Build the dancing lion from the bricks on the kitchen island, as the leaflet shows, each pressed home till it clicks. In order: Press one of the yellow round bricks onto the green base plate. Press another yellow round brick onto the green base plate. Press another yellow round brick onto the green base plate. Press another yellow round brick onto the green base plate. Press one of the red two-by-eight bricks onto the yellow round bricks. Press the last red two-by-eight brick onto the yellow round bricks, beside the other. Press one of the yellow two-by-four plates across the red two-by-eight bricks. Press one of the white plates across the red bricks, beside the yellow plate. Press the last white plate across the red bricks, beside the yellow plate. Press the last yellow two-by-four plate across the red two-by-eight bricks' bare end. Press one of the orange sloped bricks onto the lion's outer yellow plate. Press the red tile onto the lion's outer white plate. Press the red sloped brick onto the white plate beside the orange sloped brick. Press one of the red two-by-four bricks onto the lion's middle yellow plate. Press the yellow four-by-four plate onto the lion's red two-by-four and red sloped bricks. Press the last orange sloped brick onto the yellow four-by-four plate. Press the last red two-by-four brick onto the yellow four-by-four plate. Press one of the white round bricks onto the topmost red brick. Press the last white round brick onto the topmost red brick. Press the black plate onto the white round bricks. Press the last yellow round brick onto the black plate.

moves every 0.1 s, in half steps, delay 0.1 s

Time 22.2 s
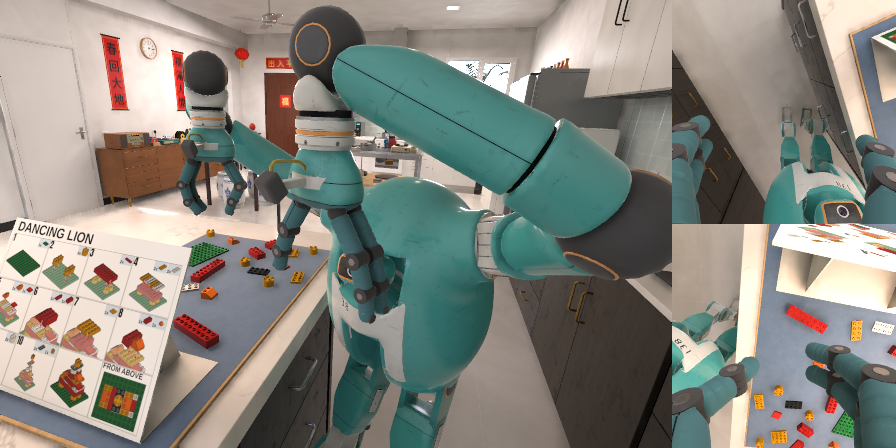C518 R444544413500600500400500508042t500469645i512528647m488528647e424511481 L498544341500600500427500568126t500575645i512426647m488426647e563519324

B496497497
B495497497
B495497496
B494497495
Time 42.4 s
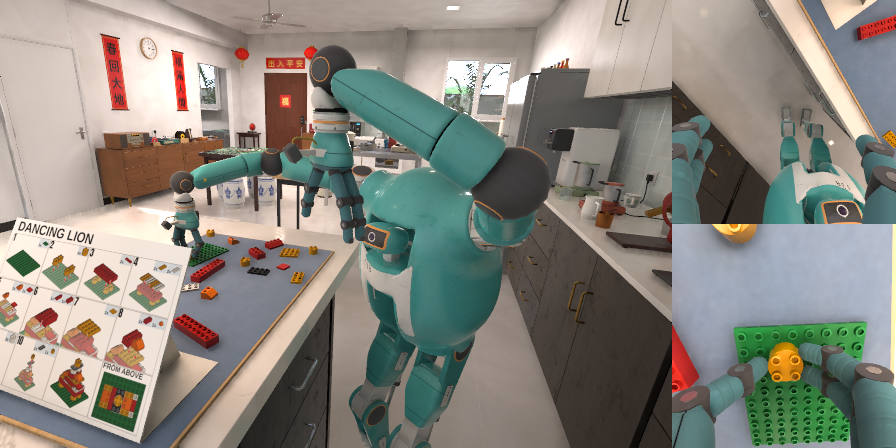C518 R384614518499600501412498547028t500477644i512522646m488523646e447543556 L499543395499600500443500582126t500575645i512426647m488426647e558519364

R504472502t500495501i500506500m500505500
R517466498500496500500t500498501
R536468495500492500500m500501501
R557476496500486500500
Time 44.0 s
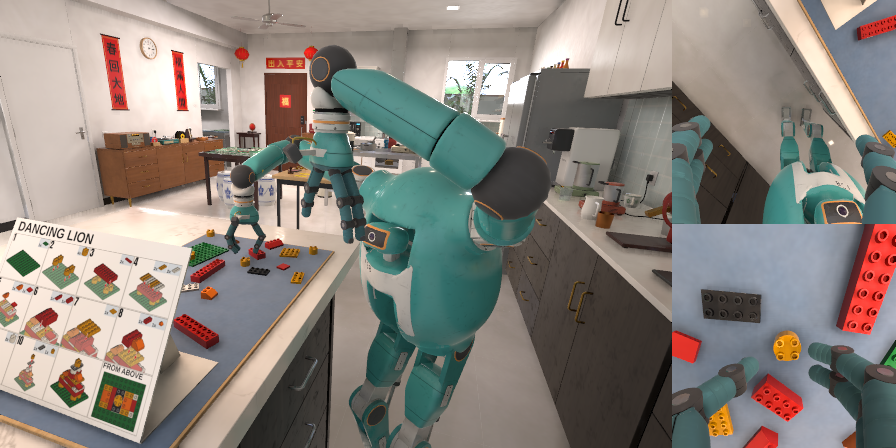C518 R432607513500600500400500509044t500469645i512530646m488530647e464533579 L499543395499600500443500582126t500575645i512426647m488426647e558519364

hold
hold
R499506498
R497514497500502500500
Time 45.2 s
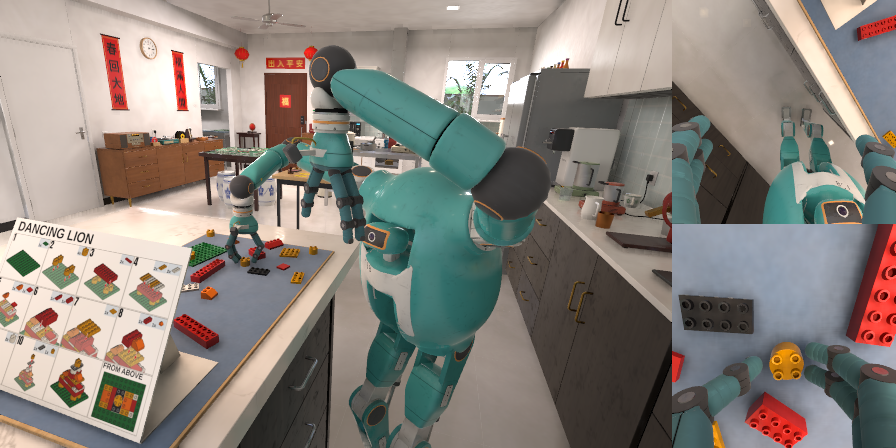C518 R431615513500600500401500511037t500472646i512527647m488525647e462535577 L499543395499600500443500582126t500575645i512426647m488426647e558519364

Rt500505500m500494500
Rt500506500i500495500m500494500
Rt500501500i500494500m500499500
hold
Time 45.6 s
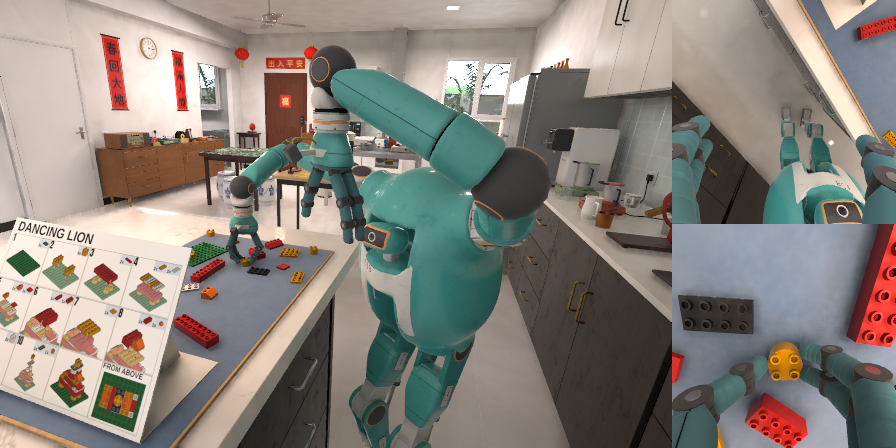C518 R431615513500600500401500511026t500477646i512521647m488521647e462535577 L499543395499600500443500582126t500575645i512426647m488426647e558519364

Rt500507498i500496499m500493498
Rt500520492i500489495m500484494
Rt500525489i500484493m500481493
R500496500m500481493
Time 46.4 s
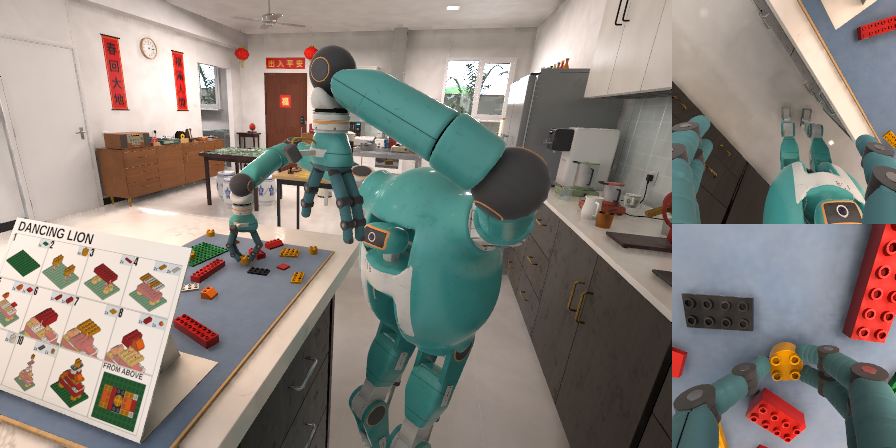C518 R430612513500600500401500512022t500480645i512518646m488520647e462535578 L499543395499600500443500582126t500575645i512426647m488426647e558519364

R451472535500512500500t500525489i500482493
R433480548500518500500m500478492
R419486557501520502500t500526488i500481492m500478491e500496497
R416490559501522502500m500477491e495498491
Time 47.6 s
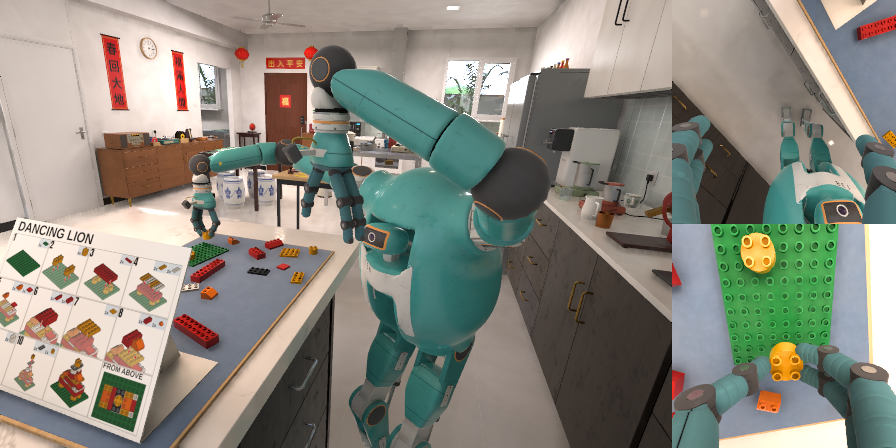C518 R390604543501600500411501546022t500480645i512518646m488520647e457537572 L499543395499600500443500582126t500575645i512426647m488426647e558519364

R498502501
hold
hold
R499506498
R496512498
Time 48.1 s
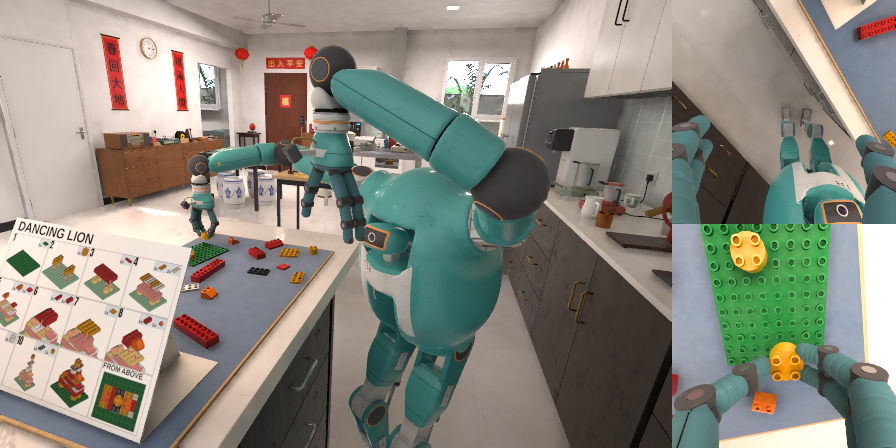C518 R389605543500600500412500547022t500480645i512518646m488520647e457537572 L499543395499600500443500582126t500575645i512426647m488426647e558519364

R496522498501500502500
R497528497
R499526498
R499520498
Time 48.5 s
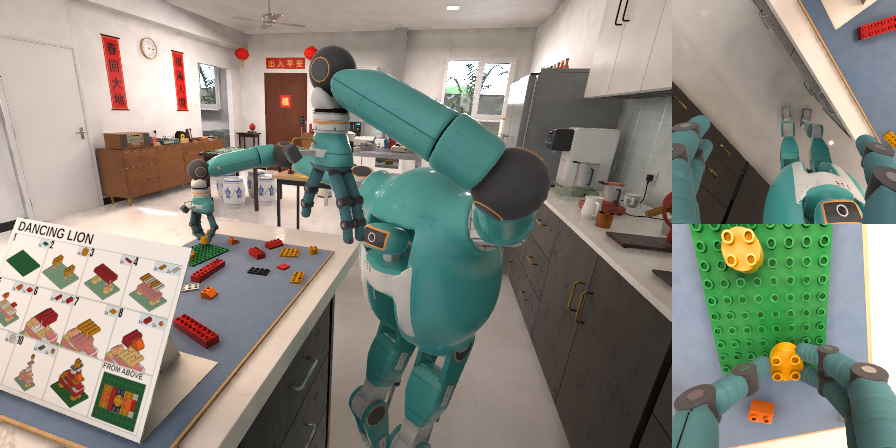C518 R388609543499600501412499547022t500480645i512518646m488520647e456538571 L499543395499600500443500582126t500575645i512426647m488426647e558519364

hold
R500504500
hold
hold
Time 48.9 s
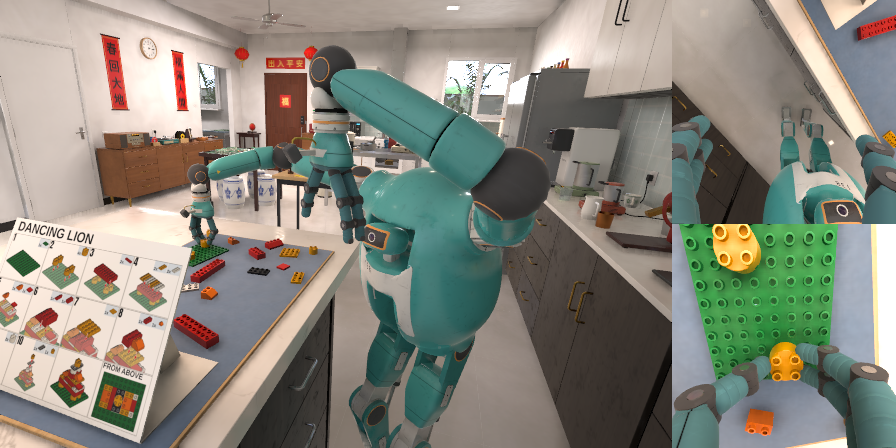C518 R388612543499600501412499547022t500480645i512518646m488520647e456539571 L499543395499600500443500582126t500575645i512426647m488426647e558519364

hold
R500500500502500499500
hold
R502502499503502500500
R502504499
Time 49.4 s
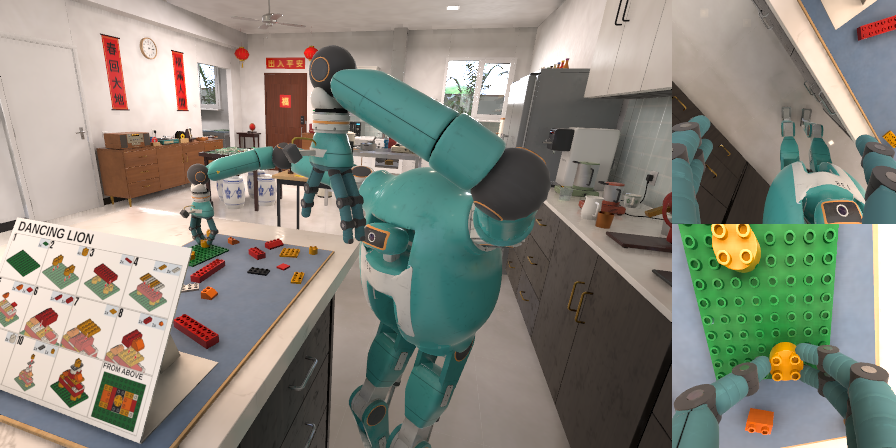C518 R388612543500600502412499547022t500480645i512518646m488520647e456539570 L499543395499600500443500582126t500575645i512426647m488426647e558519364

R500510500
R500516500
R500522500
R500528500
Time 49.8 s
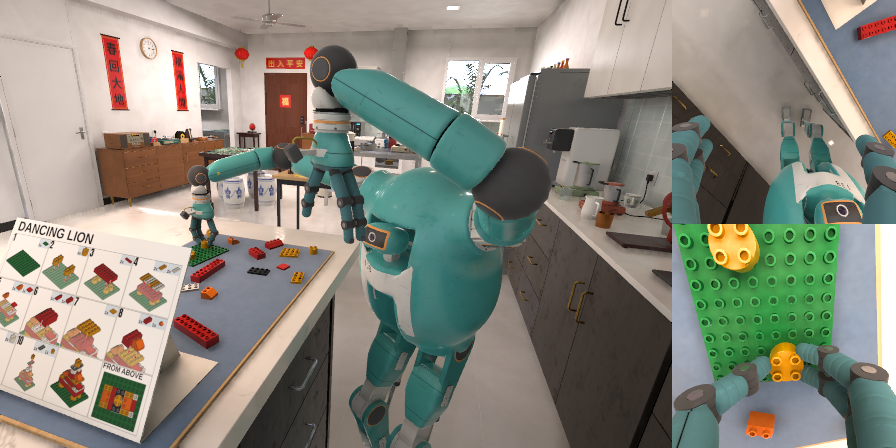C518 R388613543499600502412498548021t500480645i512518646m488520647e455540570 L499543395499600500443500582126t500575645i512426647m488426647e558519364

R500528500
R500532500
hold
R498526501
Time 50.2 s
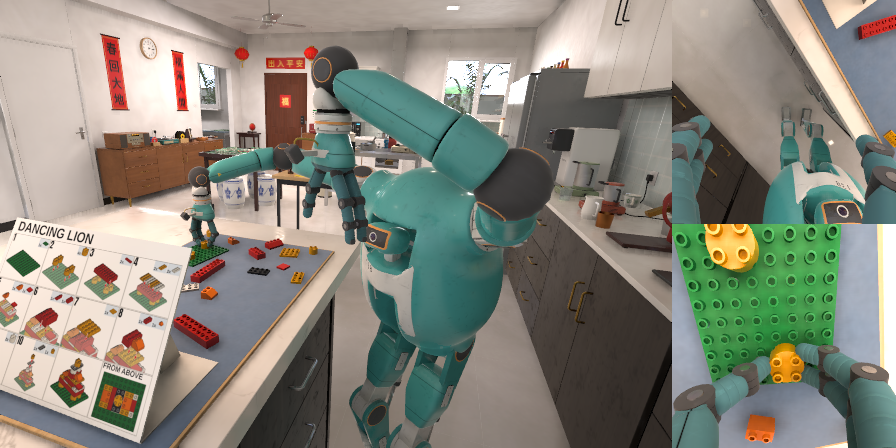C518 R388614543498600502412497548021t500481644i512518646m488520646e455540570 L500543395499600500443500582126t500575645i512426647m488426647e558519364

R498518501
R498508501
R498506501
R498504501
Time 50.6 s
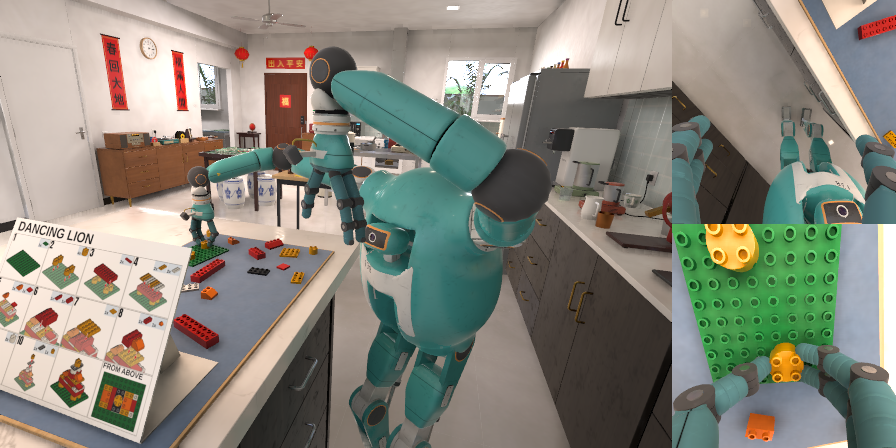C518 R388614543499600503412498548021t500481645i512518646m488520647e455540570 L499543395499600500443500582126t500575645i512426647m488426647e558519364

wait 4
R500504500t500523490i500483494m500480493
Rt500508497i500494498m500493498
R500502500t500499500i500501500m500501500
Rt500498500i500502500m500502500
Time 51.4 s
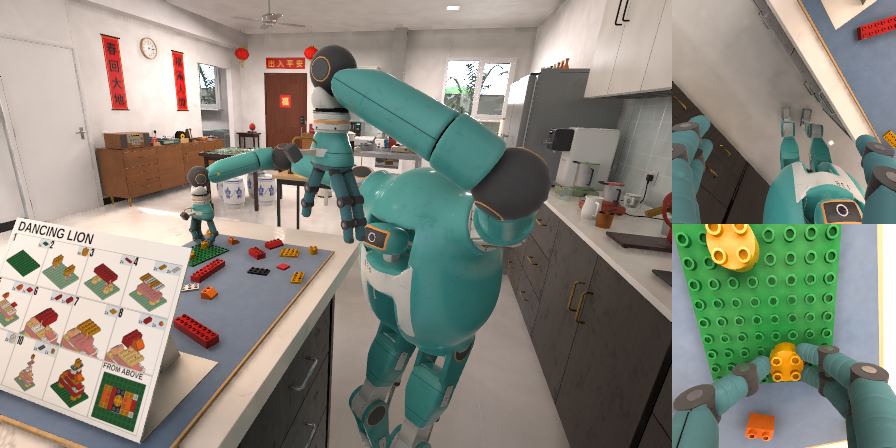C518 R388613543499600503412498548023t500480645i512519646m488520647e455540570 L499543395499600500443500582126t500575645i512426647m488426647e558519364

R500500500t500497500i500503500m500503500
R500494500t500497500i500504500m500504500
R498480501t500490500i500511500m500510500
R498468504500502500500t500495500i500505500m500504499
R499466511500508500500t500495500i500506500m500504499
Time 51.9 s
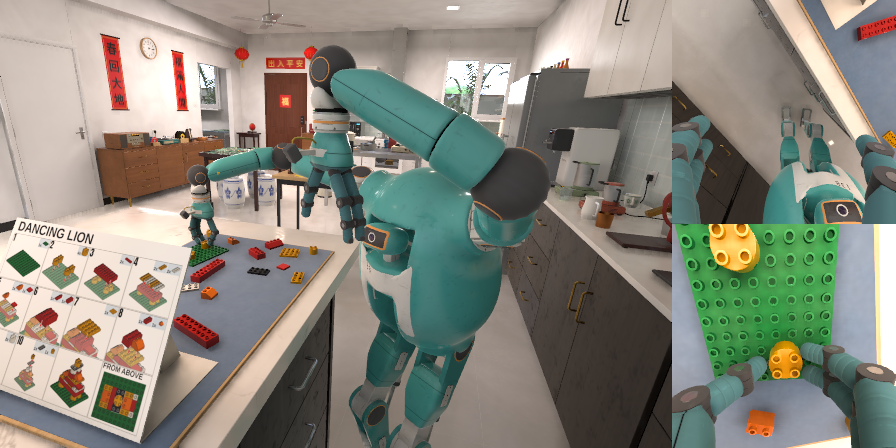C518 R388611543500600502412498548034t500474645i512524646m488526647e456540570 L499543395499600500443500582126t500575645i512426647m488426647e558519364

R497468518500514500500m500501500
R494478529500522500500
R492490539500528500500
R490498546500534500500
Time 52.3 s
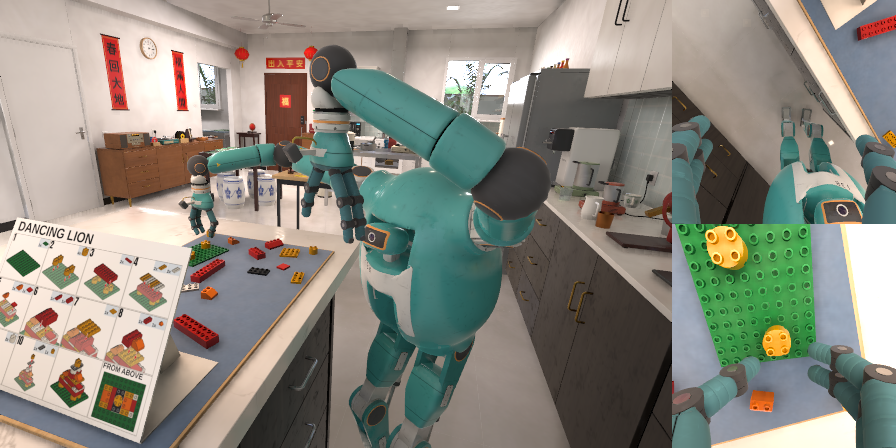C518 R387605547500600502418498557043t500470645i512530647m488530647e457538572 L499543395499600500443500582126t500575645i512426647m488426647e558519364

R489502549498536501500
R491506550498538501500
R491506550500538500500
R489506549500538500500
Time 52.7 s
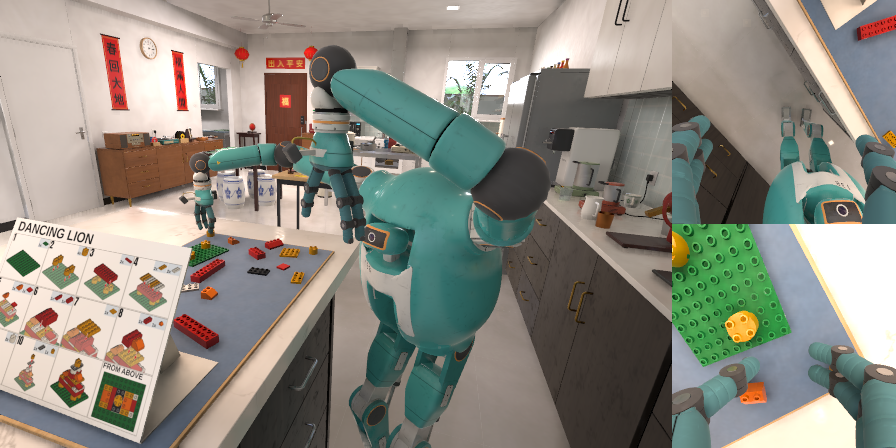C518 R385605557500600501436499577044t500469645i512530647m488530647e458538573 L499543395499600500443500582126t500575645i512426647m488426647e558519364

R489504549500538500500
R489504549498538501500e493504495
R489506549498536501500e493504492
R490504543500532500500
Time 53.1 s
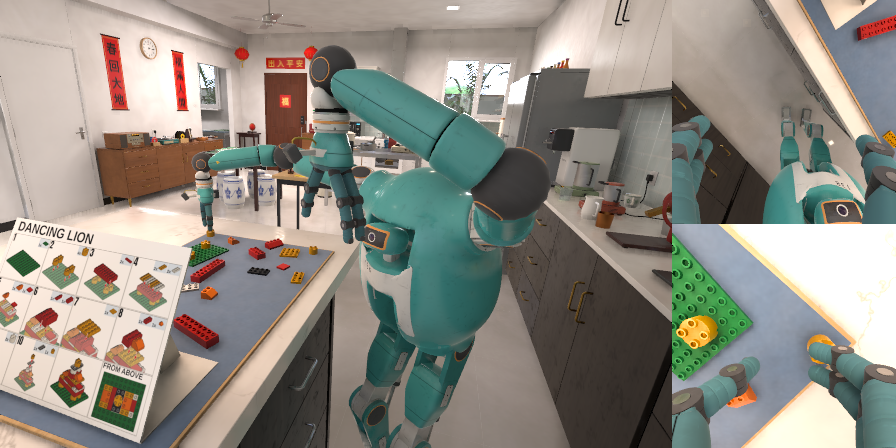C518 R383606568500600500460500592044t500469645i512530647m488530647e457540572 L499543395499600500443500582126t500575645i512426647m488426647e558519364

R492506536500528500500
R494504527501520502500
R496500517501512502500
R499500508
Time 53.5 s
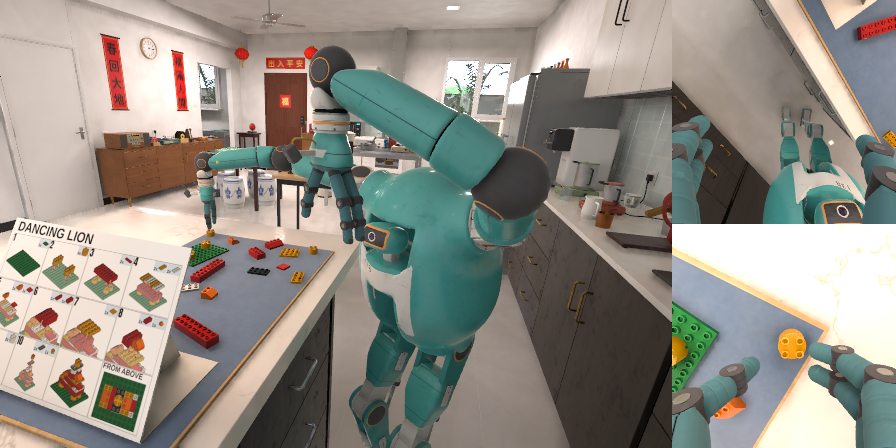C518 R381606576500600500480500598044t500469645i512530647m488530647e455542571 L499543395499600500443500582126t500575645i512426647m488426647e558519364

hold
R500500500500500500500
hold
R499502498
R497506500
R497512500500502500500
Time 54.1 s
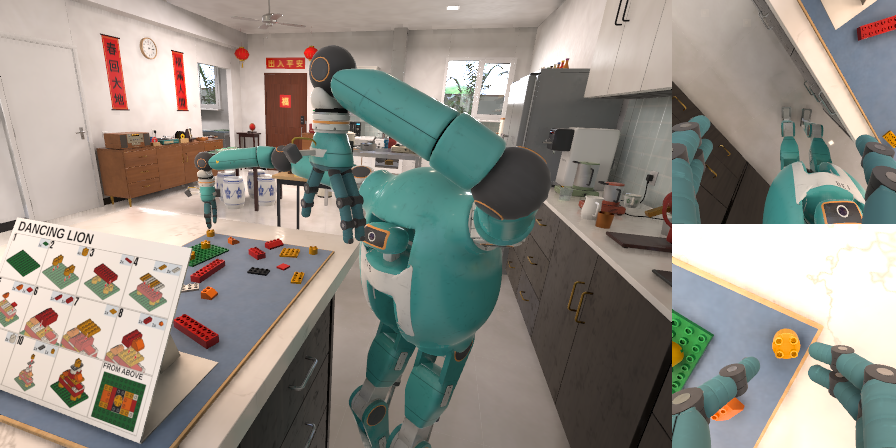C518 R381606577500600500483500598044t500469645i512530647m488530647e455542571 L499543395499600500443500582126t500575645i512426647m488426647e558519364

R494522500
R494528500500502500500
R497528500500502500500
R500524500500502500500t500503500i500496500m500495500
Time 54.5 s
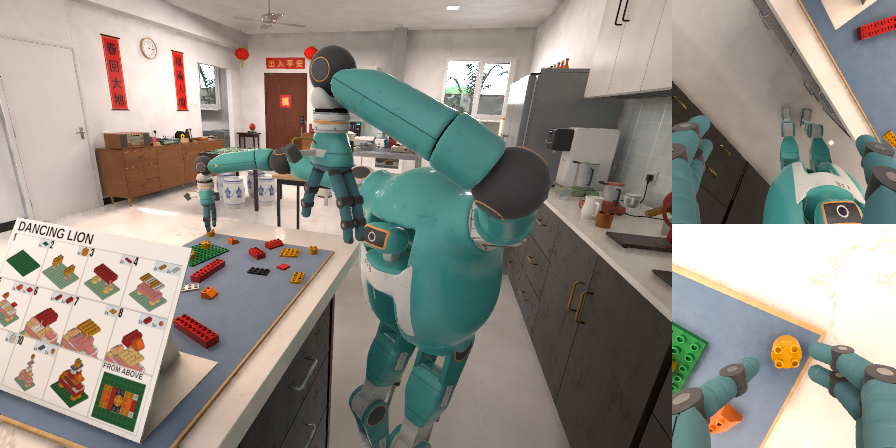C518 R380611577500600500484500599044t500469645i512530647m488530647e454544569 L499543395499600500443500582126t500575645i512426647m488426647e558519364

R500516500t500504500i500495500
R500510500t500504500i500495500m500495500
Rt500504500i500495500m500495500
Rt500504500i500495500m500495500
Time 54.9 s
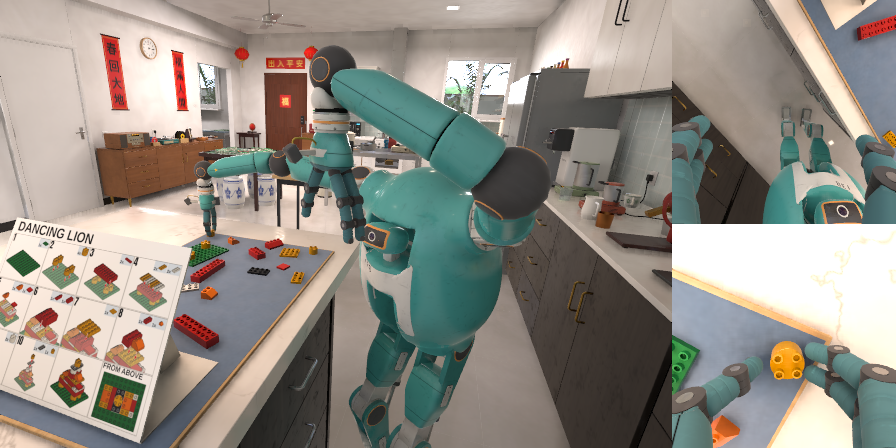C518 R380615577500600500485500599036t500473645i512526647m488525647e453546569 L499543395499600500443500582126t500575645i512426647m488426647e558519364

Rt500504500i500495500m500495500
Rt500504500i500495500m500495500
Rt500504500i500495500m500494500
Rt500499500i500495500m500499499
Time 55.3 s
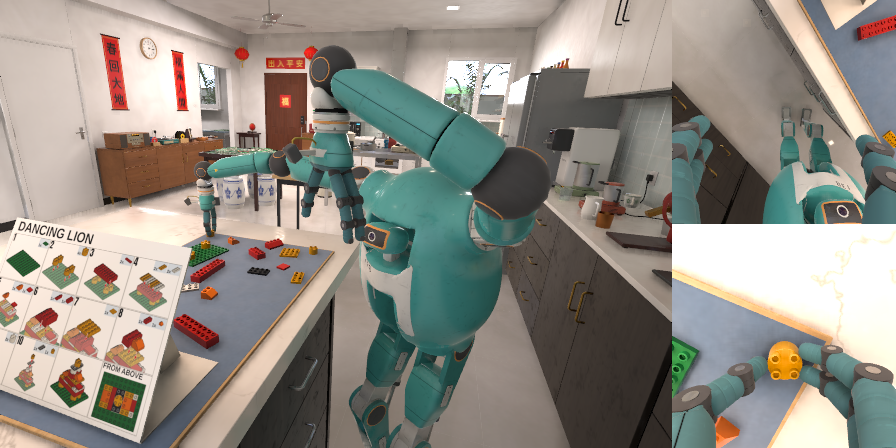C518 R380615577500600500485500599026t500477645i512520647m488520647e453546569 L499543395499600500443500582126t500575645i512426647m488426647e558519364

Rt500506498i500496498m500495498
Rt500518493i500488495m500486494
Rt500523491i500485494m500483494
R500494500
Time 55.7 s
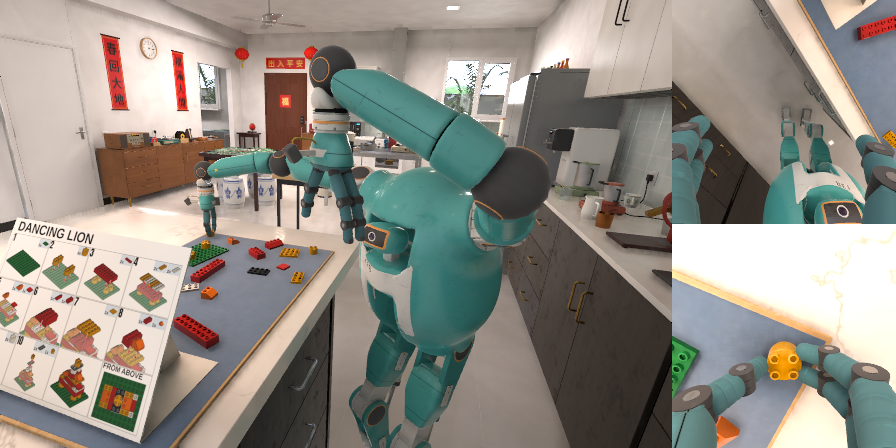C518 R380615577500600500485500599023t500478645i512518646m488519646e453546569 L499543395499600500443500582126t500575645i512426647m488426647e558519364

R500488500
R502480493500504500500i500484494m500483494
R507474486500508500500t500521491
R512472471500514500500
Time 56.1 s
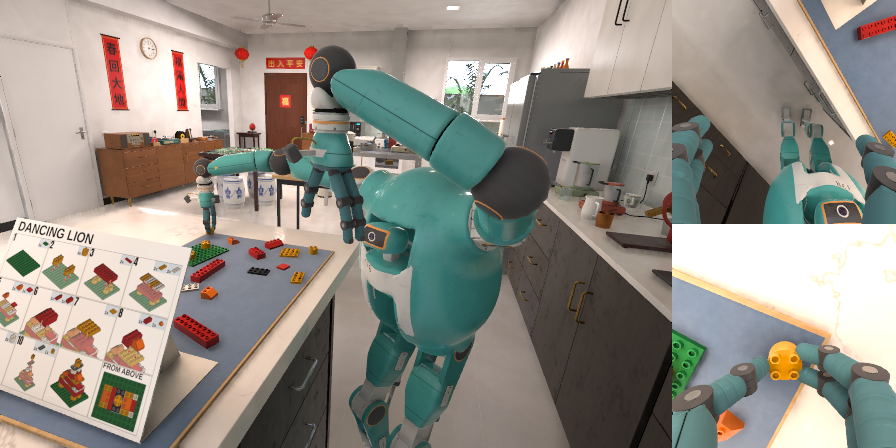C518 R380611576500600500487500599023t500479645i512518646m488518646e454545569 L499543395499600500443500582126t500575645i512426647m488426647e558519364

R517472456500520500500t500522490i500483493m500482493
R525478441500528500500t500523490m500481493
R530486431500534500500i500482493
R531490426500536500500t500524489m500480492
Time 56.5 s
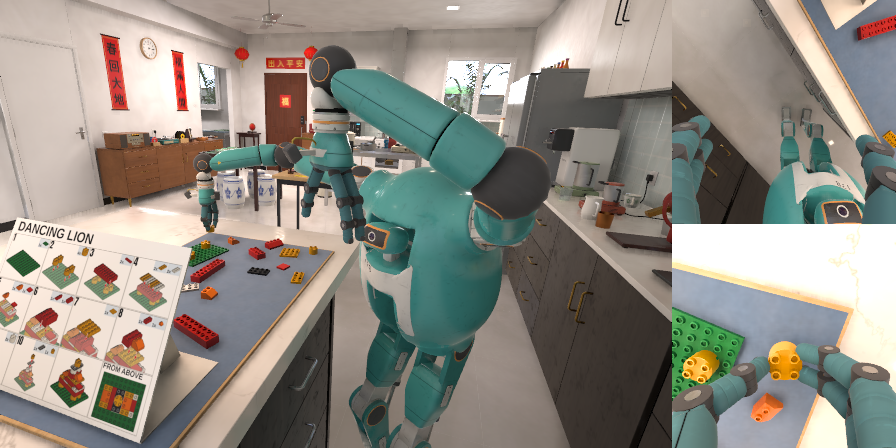C518 R385606566500600500504500600022t500479645i512518646m488518646e458539573 L499543395499600500443500582126t500575645i512426647m488426647e558519364

R531488423500536500500i500481493
R531490426500536500500t500525489
R531494428500536500500t500525488i500480492m500479491
R525498441500530500500t500526488
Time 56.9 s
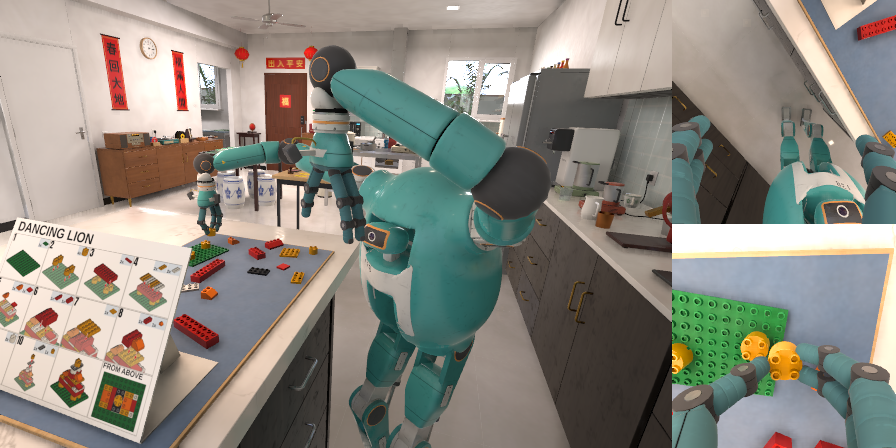C518 R391604549500600500530500595022t500479645i512518646m488518646e460536576 L499543395499600500443500582126t500575645i512426647m488426647e558519364

R519500452498524501500m500478491
R511502470500516500500i500479491
R507504483500508500500
hold
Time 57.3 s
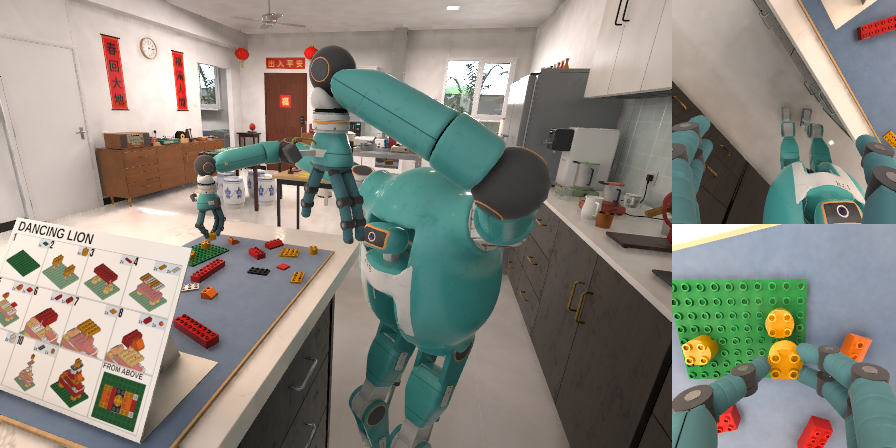C518 R395604540500600500545500589022t500479644i512518646m488518646e460535575 L499543395499600500443500582126t500575645i512426647m488426647e558519364

hold
hold
R502506499499498498500
R502512496499496498500
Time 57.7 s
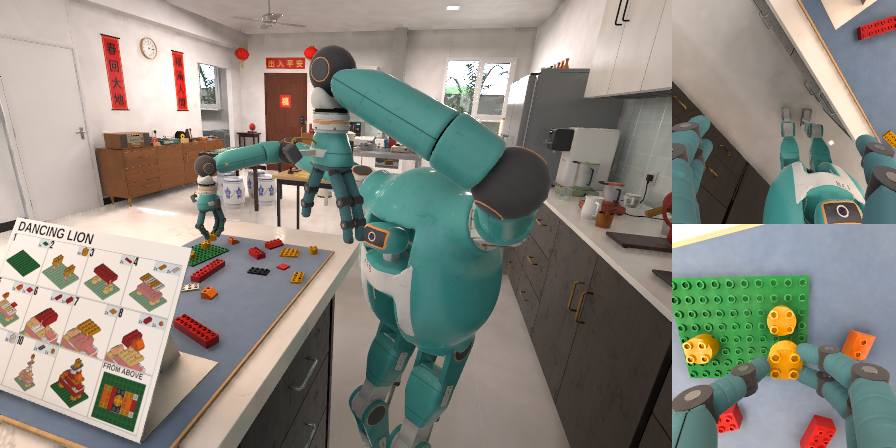C518 R395604540500600500545500589022t500479644i512518646m488518646e460535575 L499543395499600500443500582126t500575645i512426647m488426647e558519364

R502518496499496498500
R503522497500496500500e497498497
R502524499500496500500
R497522500
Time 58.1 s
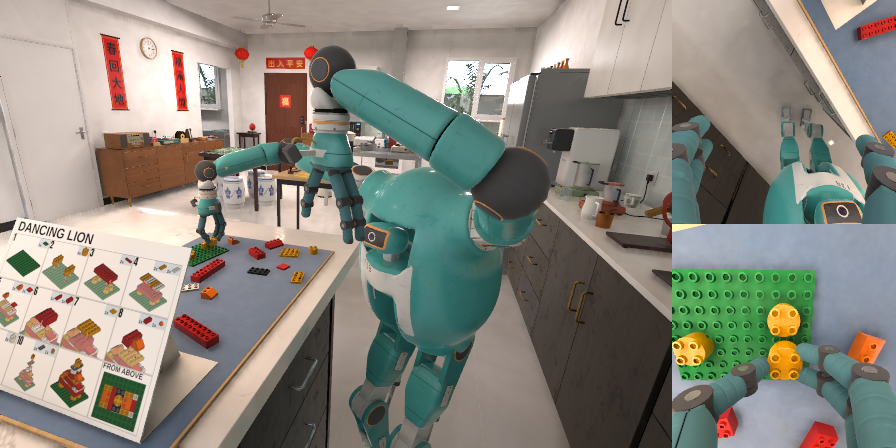C518 R396609539500600500543500590022t500479644i512518646m488518646e460536575 L499543395499600500443500582126t500575645i512426647m488426647e558519364

R498516501
R498510501
hold
hold
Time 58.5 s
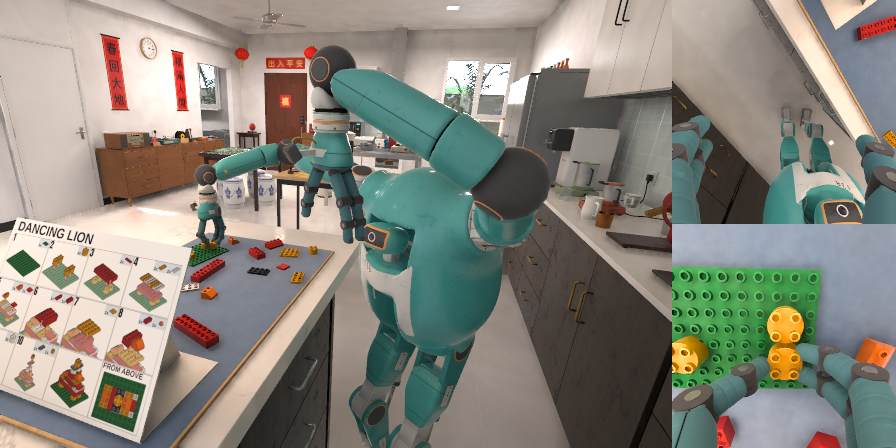C518 R395612539501600499542500591022t500479644i512518646m488517646e459536574 L499543395499600500443500582126t500575645i512426647m488426647e558519364

hold
hold
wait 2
R500500500500500503500
R500502500500498503500
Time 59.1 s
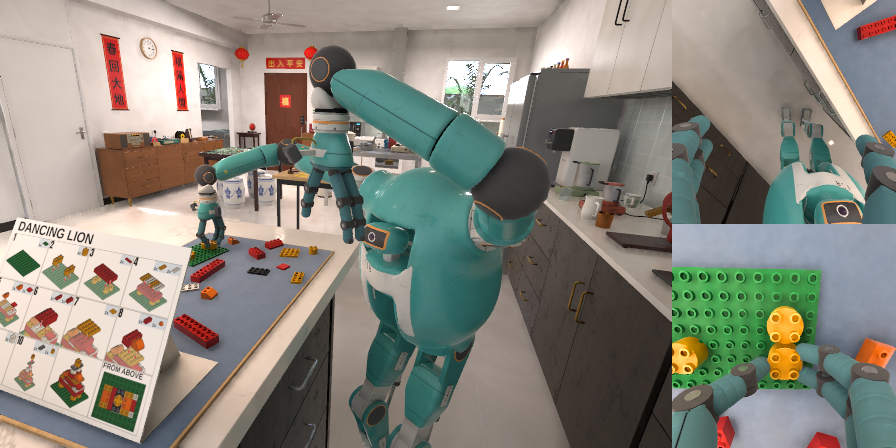C518 R395612539500600499542501591022t500479644i512518646m488517646e459536574 L499543395499600500443500582126t500575645i512426647m488426647e558519364

R498506501501498502500
R500512500
R500518500
R500520500
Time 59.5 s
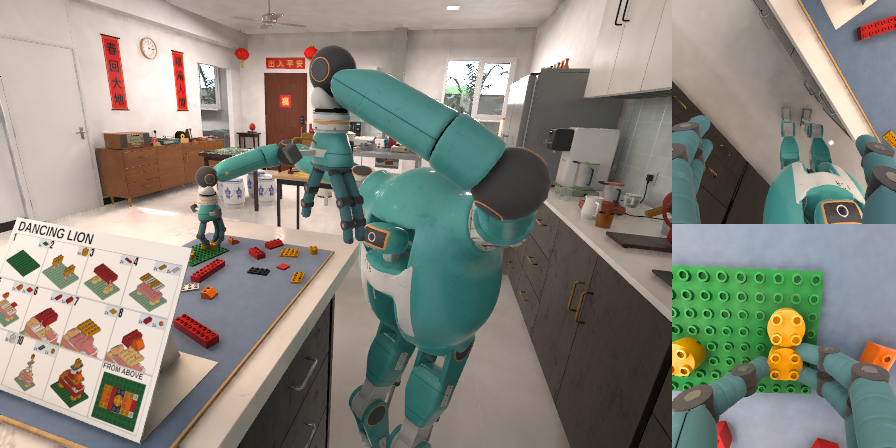C518 R395613539499600500541501591022t500479644i512518646m488517646e459537574 L499543395499600500443500582126t500575645i512426647m488426647e558519364

R500522500t500528487i500478491
R500526500
R500528500m500477491
hold
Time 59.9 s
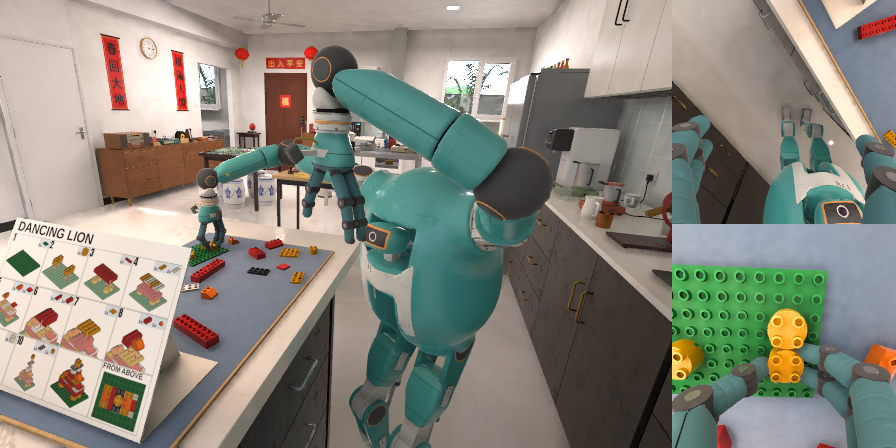C518 R395615539498600499541502591021t500480644i512519646m488518646e459537574 L499543395499600500443500582126t500575645i512426647m488426647e558519364

R500522503
R501512504
R500504503
R501500502
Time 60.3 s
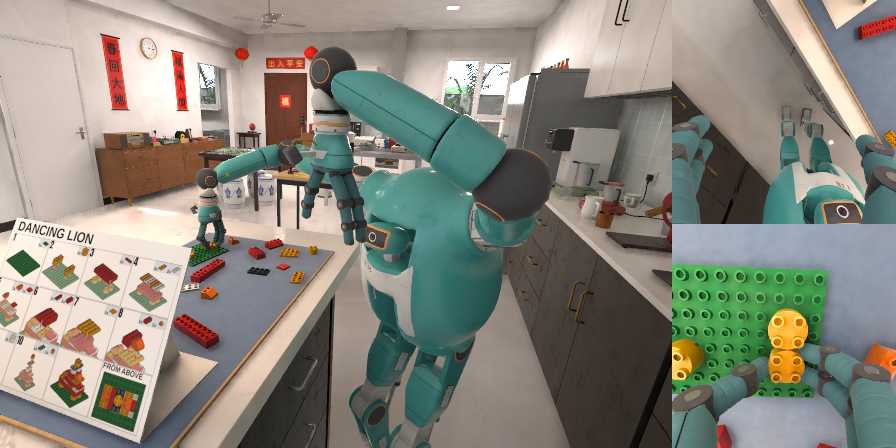C518 R395615539499600499541501591021t500481644i512519646m488519646e459537574 L499543395499600500443500582126t500575645i512426647m488426647e558519364

R501500502
hold
L500500500
hold
hold
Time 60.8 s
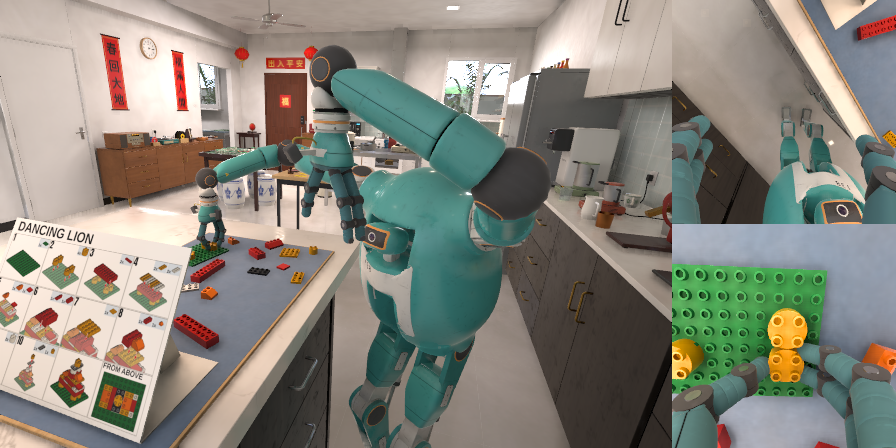C518 R395614539499600500541501591022t500480644i512519646m488518646e459537574 L499543395499600500443500582126t500575645i512426647m488426647e558519364

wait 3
R500500500t500523489i500480492m500480492
Rt500510496i500492497m500491497
R500498500t500499500i500501500m500501500
Rt500498500i500502500m500502500
R500498500t500497500i500503500m500503500
R500496500t500497500i500503500m500503500
R499484498t500491501i500508500m500511500
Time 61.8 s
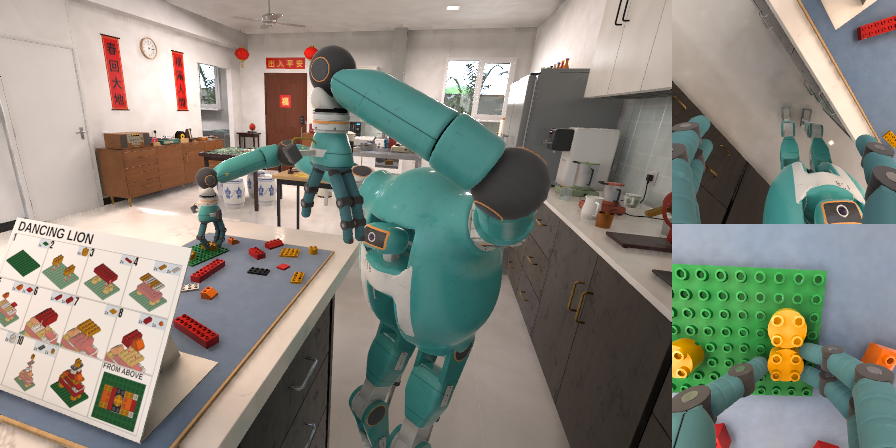C518 R395614539499600500541500591027t500477644i512522646m488521647e459537574 L499543395499600500443500582126t500575645i512426647m488426647e558519364

R497474497t500493501m500509500
R495468488500504500500
R492468475500508500500
R486474456500514500500
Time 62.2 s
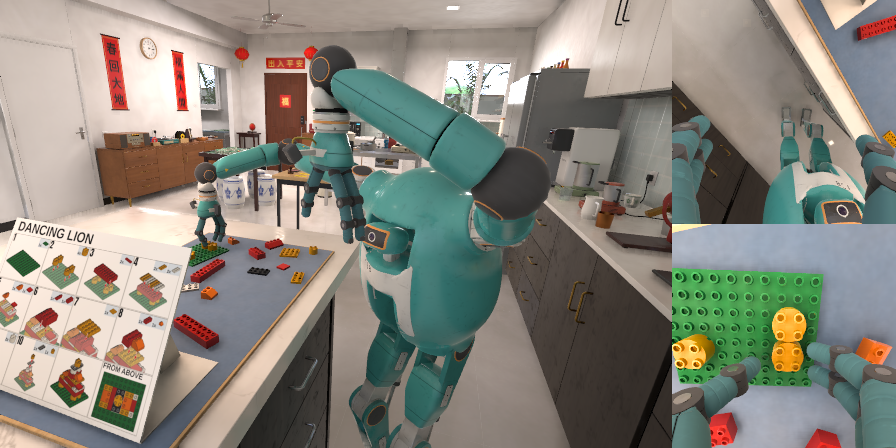C518 R395609538499600500542501591043t500470645i512529646m488530647e459536574 L499543395499600500443500582126t500575645i512426647m488426647e558519364

R479482439500520500500m500499500
R473492420500524500500m500499500
R470500410501528502500e459506425
R468504406503530500500e461508415
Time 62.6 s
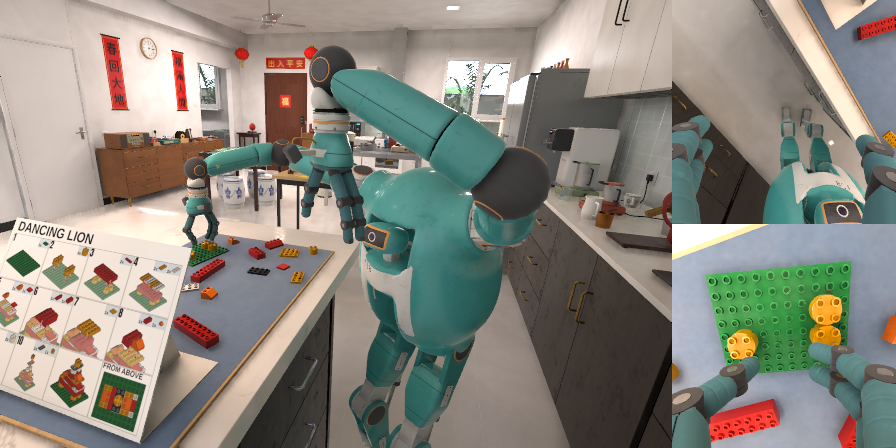C518 R390605525499600499554501584043t500470645i512530646m488530647e453537565 L499543395499600500443500582126t500575645i512426647m488426647e558519364

R467502404500532500500e464512410
R470506404500532500500
R470504407498530501500
R473506417498526501500
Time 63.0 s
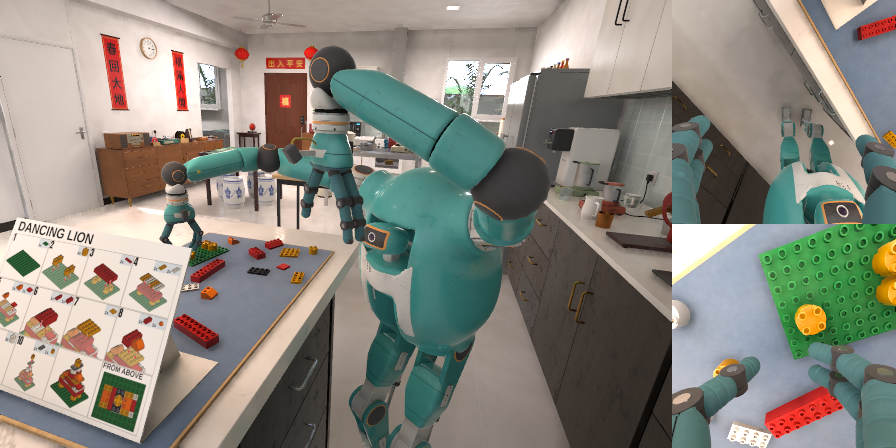C518 R383605505500600500573500569043t500470645i512530646m488530647e445539546 L499543395499600500443500582126t500575645i512426647m488426647e558519364

R476504433501520502500
R483502453501514502500
R489500469500510500500
R495500485
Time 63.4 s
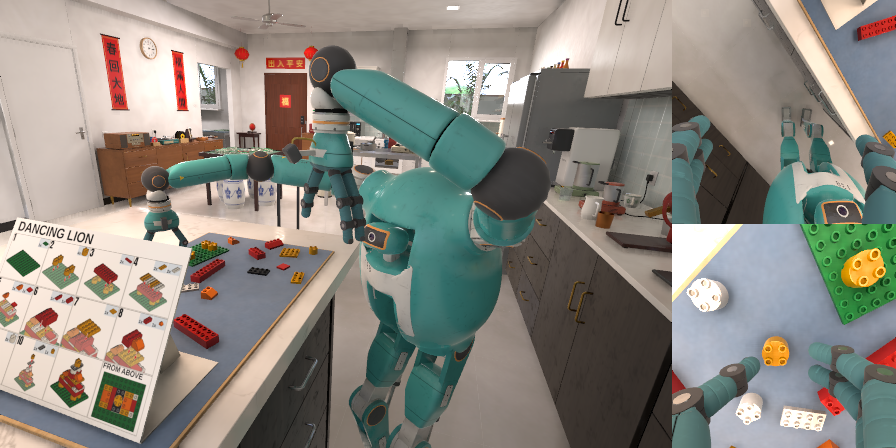C518 R378606490500600500583500556043t500470645i512530646m488530647e442543528 L499543395499600500443500582126t500575645i512426647m488426647e558519364

hold
hold
R498506501500502500500
R496514501
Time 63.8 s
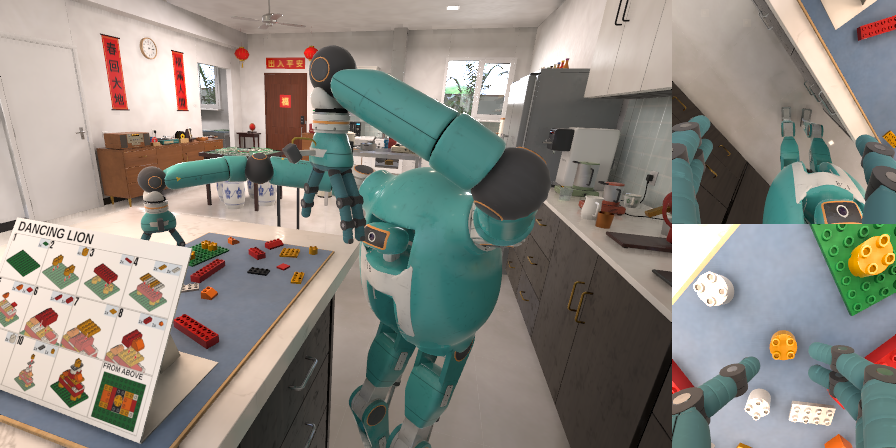C518 R378606488500600500584500554043t500470645i512530646m488530647e442544525 L499543395499600500443500582126t500575645i512426647m488426647e558519364

R496524501500502500500
R496530501498504501500
R498530501
R500526500t500503500i500496500m500495500
